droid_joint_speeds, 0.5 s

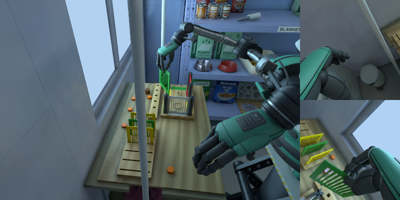R joints 108 82 -84 94 104 -69 -16, 510 -392 334, 6 3 -100, 87 49 6, 0, tips 16 41 123, 24 53 125, 6 52 125, -10 42 56, -22 41 51. L joints 114 65 -62 134 91 -110 75, 348 199 418, 0 0 -100, -98 -18 0, 96, tips 15 12 123, 21 -106 124, 4 -106 125, -13 -107 122, -28 -104 102. Torso joints 277. Base. Camera 473 465 754, 11 -80 -59, -99 -12 -1

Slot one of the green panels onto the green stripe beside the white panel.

[-0.07, 0.28, 0.01, 0.18, -0.56, 0.09, 0.83, 1.00, 0.000, 0.000, 0.000, 0.000, 0.000, 0.000, 0.000, 0.000, 0.000, 0.000, 0.000, 0.000, 0.000, 0.000, 0.000, 0.00, 0.00, 0.00, 0.00, 0.00, 0.00, 0.00, 0.00, 0.000, 0.000, 0.000, 0.000, 0.000, 0.000, 0.000, 0.000, 0.000, 0.000, 0.000, 0.000, 0.000, 0.000, 0.000, 0.000, 0.000, 0.000, 0.000]
